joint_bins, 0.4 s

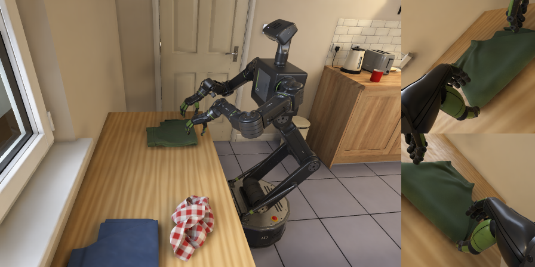R joints 28 40 -36 124 26 -78 35, 469 -157 869, 14 3 -99, 96 26 14, 60, tips 15 9 124, 21 84 126, 4 84 125, -13 84 121, -28 87 109. L joints 78 37 -98 121 28 -71 82, 464 58 871, 14 -4 -99, -96 25 -14, 58, tips 15 -10 125, 21 -83 125, 4 -83 125, -12 -84 122, -27 -86 109. Torso joints 395. Base. Camera 679 1243 1574, -17 -84 -51, -98 17 5

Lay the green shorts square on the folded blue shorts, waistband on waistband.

116 125 123 122 111 141 132 159 128 128 128 128 128 128 128 128 128 128 128 128 128 128 128 119 121 120 119 112 132 136 156 128 128 128 128 128 128 128 128 128 128 128 128 128 128 128 129 128 128 128
